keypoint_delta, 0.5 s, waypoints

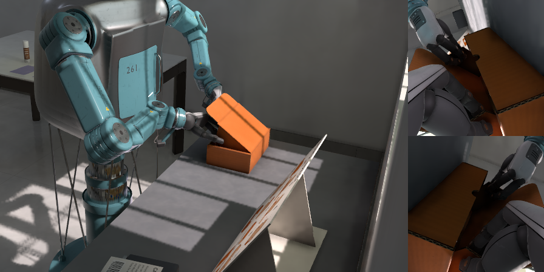R 90 673 1434, 85 39 -36, 43 -11 90, 0, tips 15 30 124, 19 43 123, 3 43 123. L 154 674 1587, 85 39 -36, 34 11 93, 0, tips 16 -30 124, 21 -42 123, 4 -43 123. Base. Camera 763, 2 42 91, 100 -5 0

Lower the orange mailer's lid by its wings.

R501500500496502492503500507t500494500i502508502m501509500 L500500500500501500500501500t502475491i498513493m501505497 B500500500
